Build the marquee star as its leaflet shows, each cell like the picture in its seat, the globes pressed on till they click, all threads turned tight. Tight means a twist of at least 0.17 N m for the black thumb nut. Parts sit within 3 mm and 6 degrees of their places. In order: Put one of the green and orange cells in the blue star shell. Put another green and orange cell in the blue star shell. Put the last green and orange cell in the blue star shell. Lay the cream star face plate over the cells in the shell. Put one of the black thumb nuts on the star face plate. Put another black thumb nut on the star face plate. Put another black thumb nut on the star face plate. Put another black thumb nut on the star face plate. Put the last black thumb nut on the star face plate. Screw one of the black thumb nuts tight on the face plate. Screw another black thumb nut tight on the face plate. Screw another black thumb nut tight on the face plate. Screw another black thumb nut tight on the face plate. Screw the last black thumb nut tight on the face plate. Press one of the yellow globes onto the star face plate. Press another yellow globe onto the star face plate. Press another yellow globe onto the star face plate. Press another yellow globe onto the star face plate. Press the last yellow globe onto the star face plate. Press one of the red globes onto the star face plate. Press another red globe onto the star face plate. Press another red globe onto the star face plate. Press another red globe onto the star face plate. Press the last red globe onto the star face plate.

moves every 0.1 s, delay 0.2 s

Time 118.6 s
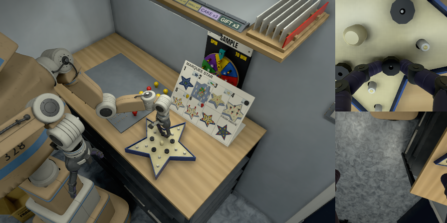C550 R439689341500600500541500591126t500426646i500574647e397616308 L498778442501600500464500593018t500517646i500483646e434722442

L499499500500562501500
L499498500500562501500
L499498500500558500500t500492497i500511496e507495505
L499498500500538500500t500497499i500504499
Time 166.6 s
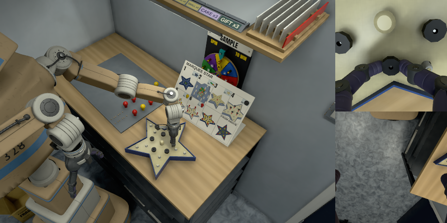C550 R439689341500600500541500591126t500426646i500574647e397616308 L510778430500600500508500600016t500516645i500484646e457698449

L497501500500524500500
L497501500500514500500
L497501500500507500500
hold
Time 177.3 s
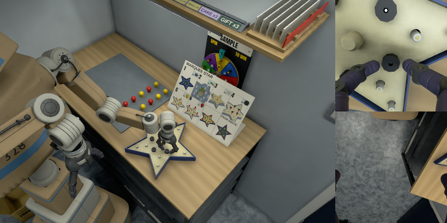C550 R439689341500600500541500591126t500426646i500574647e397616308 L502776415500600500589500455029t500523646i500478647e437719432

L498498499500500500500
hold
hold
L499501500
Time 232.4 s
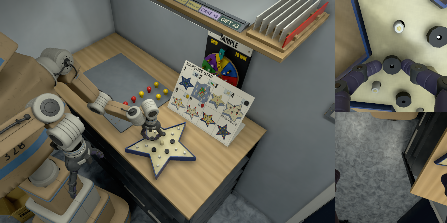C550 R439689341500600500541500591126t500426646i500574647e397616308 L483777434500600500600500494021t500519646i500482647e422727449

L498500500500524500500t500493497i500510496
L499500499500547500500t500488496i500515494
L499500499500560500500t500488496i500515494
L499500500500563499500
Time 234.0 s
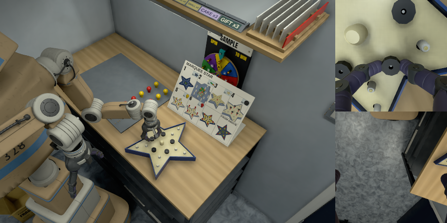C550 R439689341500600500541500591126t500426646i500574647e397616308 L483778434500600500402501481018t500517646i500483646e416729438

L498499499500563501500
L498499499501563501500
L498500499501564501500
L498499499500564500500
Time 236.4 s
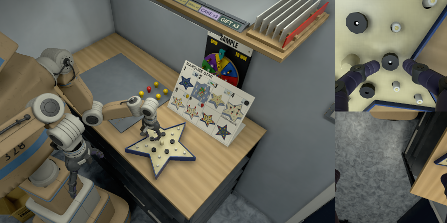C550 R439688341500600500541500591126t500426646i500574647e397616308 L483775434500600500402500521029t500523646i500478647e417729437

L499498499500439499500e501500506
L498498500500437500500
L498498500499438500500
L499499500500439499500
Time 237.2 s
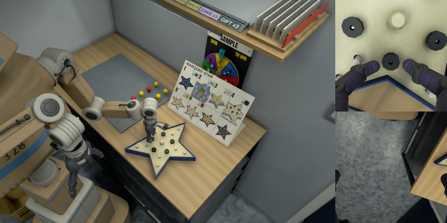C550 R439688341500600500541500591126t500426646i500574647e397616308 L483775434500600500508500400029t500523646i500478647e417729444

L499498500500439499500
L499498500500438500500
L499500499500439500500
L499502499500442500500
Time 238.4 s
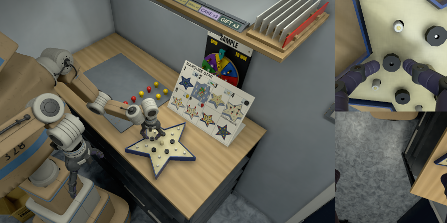C550 R439688341500600500541500591126t500426646i500574647e397616308 L483777434500600500600500494027t500522646i500478647e421727449

L498500500t500499500i500501500
L498500500500504500500t500496499i500507498
L498500500500525500500t500492497i500513496
L498500499500547500500t500488496i500516494
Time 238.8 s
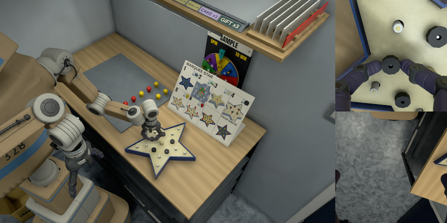C550 R439688341500600500541500591126t500426646i500574647e397616308 L483778434500600500600500494022t500520646i500481647e421728448

L498500499500561500500
L499500500500563500500t500488496i500516494
L499500500500564500500
L498500499500563500500
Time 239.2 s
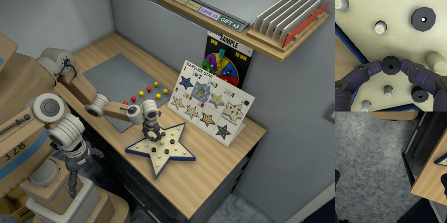C550 R439688341500600500541500591126t500426646i500574647e397616308 L483778434500600500575500434019t500518646i500482646e418729446

L498500499500564500500
L498500499500563500500
L499500500500564500500
L499500499500564500500
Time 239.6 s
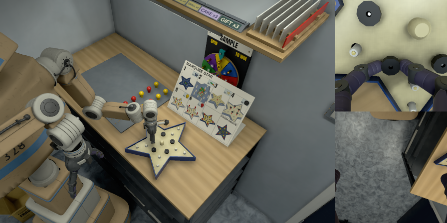C550 R439689341500600500541500591126t500426646i500574647e397616308 L483778434500600500497500400019t500518646i500482646e417729443

L499500499500564500500
L499500499500563500500e501499488
L499500499500563500500
L498500499500564500500
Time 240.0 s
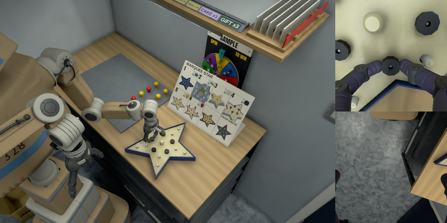C550 R439689341500600500541500591126t500426646i500574647e397616308 L483778434500600500420500440019t500518646i500482646e416729439

L499500499500563500500
L499500499500563500500
L498500499500564500500
L498500499500563500500
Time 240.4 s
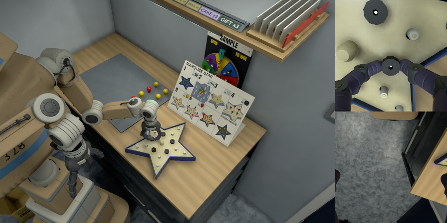C550 R439689341500600500541500591126t500426646i500574647e397616308 L483778434500600500403500524019t500518646i500482646e417729436

L499500499500564500500
L499500499500564500500
L498500499500564500500
L498500499500564500500e513494493
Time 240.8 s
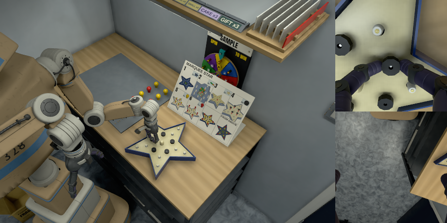C550 R439689341500600500541500591126t500426646i500574647e397616308 L483778434500600500458500591019t500518646i500482646e420727432

L498500499500564500500
L498500499501558500500t500492497i500512496e506498500
L498499499501539500500t500497499i500504499
L498498499500515500500t500501500i500499500
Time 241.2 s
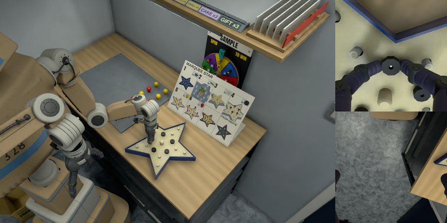C550 R439689341500600500541500591126t500426646i500574647e397616308 L483778434501600500544500590019t500518646i500482646e423725429

L498496499500498500500t500503500i500496500
L499494500500488500500t500503500i500496500
L499491500500468500500
L499490499500450500500
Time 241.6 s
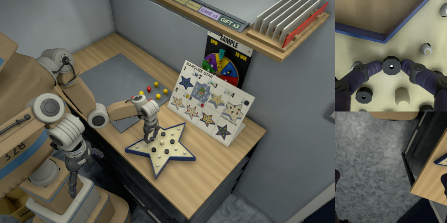C550 R439689341500600500541500591126t500426646i500574647e397616308 L483778434500600500560499580024t500521646i500480646e423725429

L498492499500440500500
L498496500500438500500
L499498500500437499500
L499498500500439499500
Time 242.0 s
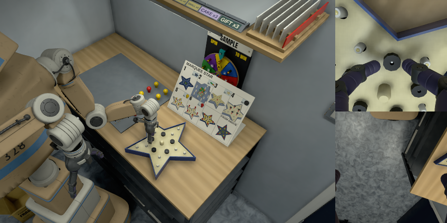C550 R439688341500600500541500591126t500426646i500574647e397616308 L483775434500600500495500600028t500522646i500478646e420727430

L499498500500439499500
L498498500499439499500
L498499500500438499500
L499499499500438500500
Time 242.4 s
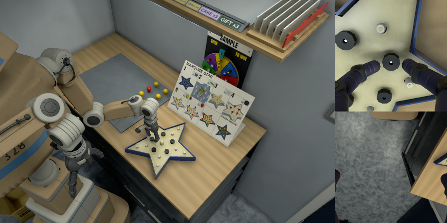C550 R439688341500600500541500591126t500426646i500574647e397616308 L483775434500600500420500560028t500522646i500478646e417728434

L499498499500439500500
L499498500499439499500
L499498500500438499500
L498498500500439500500
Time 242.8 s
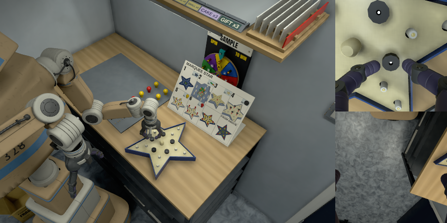C550 R439689341500600500541500591126t500426646i500574647e397616308 L483775434500600500403500477028t500522646i500478646e416729439

L498499499500437500500
L499499499500439499500
L499498499500438499500
L498498500500438500500
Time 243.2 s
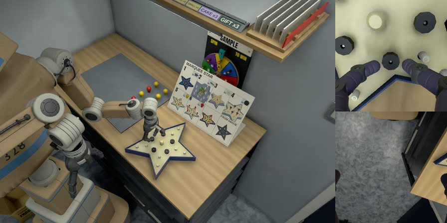C550 R439688341500600500541500591126t500426646i500574647e397616308 L483775434500600500455500411028t500522646i500478646e417729443

L498498500500438500500
L499498500500438500500
L499498500500437499500
L499499499500439499500
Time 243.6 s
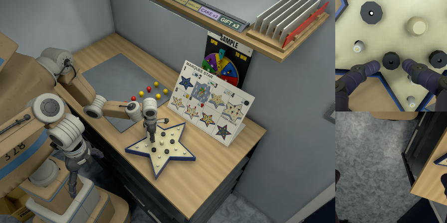C550 R439688341500600500541500591126t500426646i500574647e397616308 L483775434500600500550500414028t500522646i500478646e419728447

L499500499500439500500e506498503
L499501499500443500500
L498501499500463500500
hold
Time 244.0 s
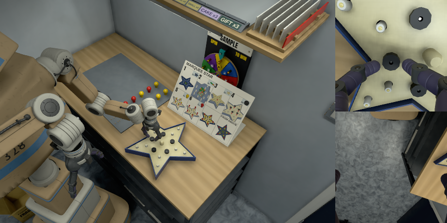C550 R439689341500600500541500591126t500426646i500574647e396616308 L483776434500600500596500471028t500522646i500478646e421728449

hold
L499498500500500500500
L499499500
L498502500
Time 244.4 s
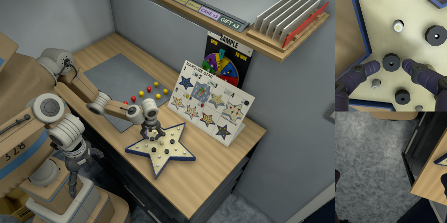C550 R439688341500600500541500591126t500426646i500574647e396616308 L483776434500600500600500494028t500522646i500478646e421728449

L498504499t500495500i500504500
L498503499
Lt500495500i500504500
L498500500t500501499i500501500
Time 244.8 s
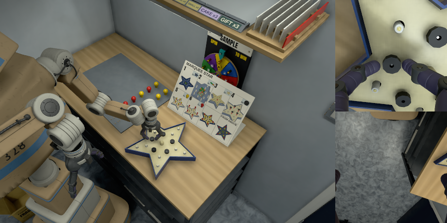C550 R439689341500600500541500591126t500426646i500574647e396616308 L483778434500600500600500494025t500520646i500480646e421728449

L498500500500504500500t500495498i500506498
L498500500500522500500t500491497i500512496
L499500500500542500500t500487496i500516494
L499500500500553500500
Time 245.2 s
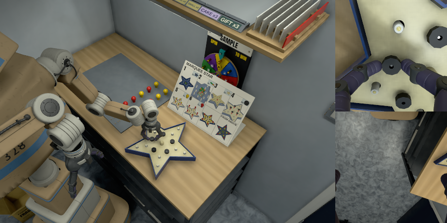C550 R439689341500600500541500591126t500426646i500574647e397616308 L483778434500600500598500482021t500519646i500482646e420728448

L498500499500555500500
L498500499500557500500
L498500499500557500500
L498500500500557500500
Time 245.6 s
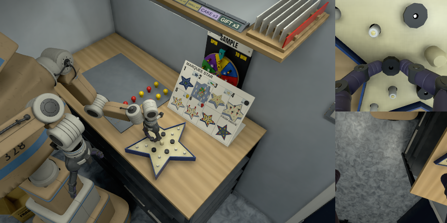C550 R439688341500600500541500591126t500426646i500574647e397616308 L483778434500600500567500426019t500518646i500483646e418729445

L498500499500556500500
L498500499501556500500
L498500500501556500500
L498500500500556500500
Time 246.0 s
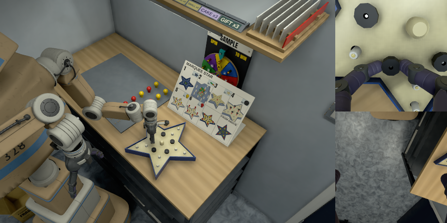C550 R439689341500600500541500591126t500426646i500574647e397616308 L483778434500600500493500400019t500517645i500482646e416729443

L498500500500557500500
L498500500500556500500
L499500500500556500500
L499500500500556500500
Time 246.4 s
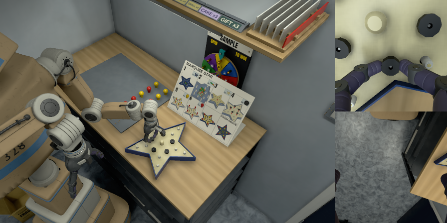C550 R439689341500600500541500591126t500426646i500574647e397616308 L483778434500600500424500435019t500517645i500482646e416730440

L499500500501554500500
L499500500501534500500
L499500500500514500500
hold
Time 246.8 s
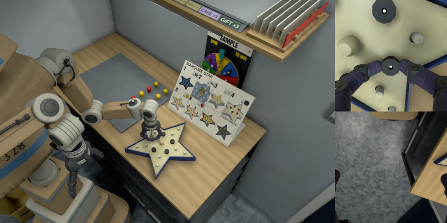C550 R439688341500600500541500591126t500426646i500574647e397616308 L483778434500600500400500504019t500517645i500482646e416729437

hold
L499500500500522500500t500487495i500520492
L499501500500543500500t500476489i500535481
L499501499500554500500t500467481i500546468
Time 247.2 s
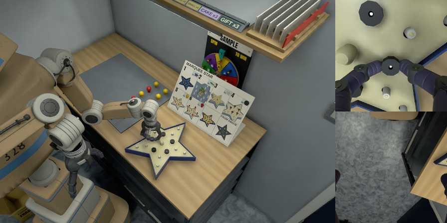C550 R439689341500600500541500591126t500426646i500574647e397616308 L483778434500600500401500511018t500517645i500482646e417729437

L499501499500555500500t500467480i500546467e507496493
L499501499500556499500t500467480i500546467
L499501499500555499500
L499501499500556500500t500468481i500546468
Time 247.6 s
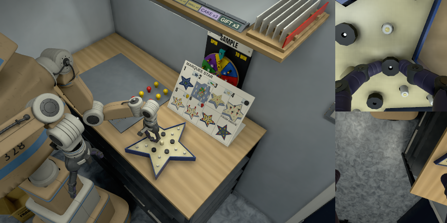C550 R439688341500600500541500591126t500426646i500574647e397616308 L483778434500600500442500582016t500516645i500483645e419728434

L499501499500554500500
L499501499500547500500
L499501499500539500500
L498501499500527500500
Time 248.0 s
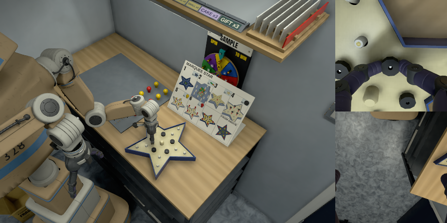C550 R439689341500600500541500591126t500426646i500574647e397616308 L483779434500600500504500600016t500516645i500483645e421727431

L498501499500515500500
L498501499500507500500
hold
hold
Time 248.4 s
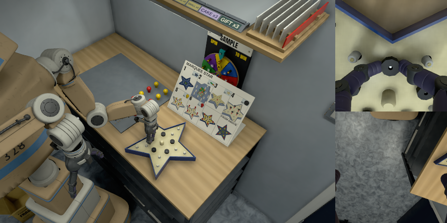C550 R439689341500600500541500591126t500426646i500574647e397616308 L483779434501600500535500594016t500516645i500483645e422726431

L498500499t500475487i500537478
Lt500491497i500514495
L498499499t500501500i500499500
Lt500503500i500497500
L499499499
hold
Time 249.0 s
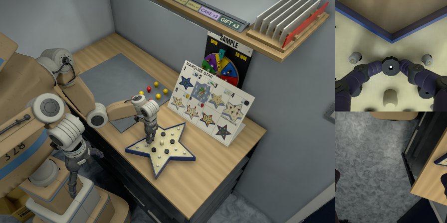C550 R439689341500600500541500591126t500426646i500574647e397616308 L483778434500600500537500593020t500518645i500482645e422726430

hold
hold
L499491501500497500500t500507501i500492501
L500484504500492500500t500510501i500490501e508495490
L504481512500480500500t500508501i500493501
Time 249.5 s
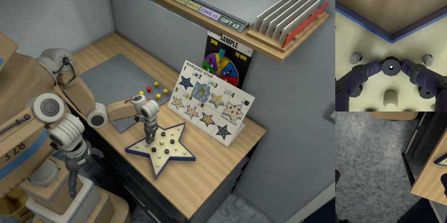C550 R439689341500600500541500591126t500426646i500574647e397616308 L483778434500600500536500593025t500520645i500479645e422726430

L508482521500467500500t500503501
L510483530500454500500
L510486533500446500500
L508489532501443500500
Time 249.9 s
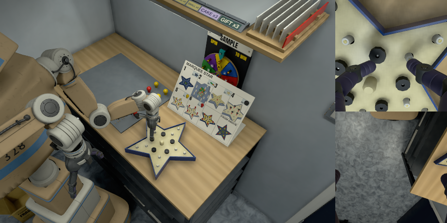C550 R439689341500600500541500591126t500426646i500574647e397616308 L486771442500600500494500600039t500528646i500473646e426724430

L507490530501442500500
L505491528500442499500
L504492527500442499500
L502492527500442499500
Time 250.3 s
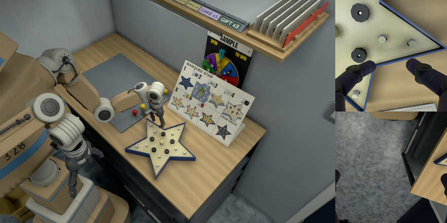C550 R439688341500600500541500591126t500426646i500574647e396616308 L490767456500600500416500555039t500528646i500472646e429724438

L501492527500442500500
L501492527497442500500
L500492527494442498500
L498492527490444494500
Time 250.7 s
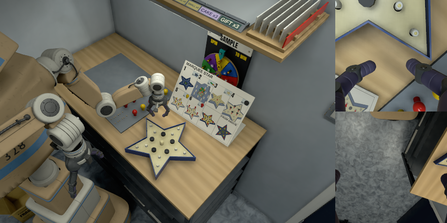C550 R439688341500600500541500591126t500426646i500574647e396616308 L492765466500600498401500485039t500528646i500472646e430724446

L496492528487444490500
L495492526487446485500e494504487
L494492526488446482500
L493492527492446480500
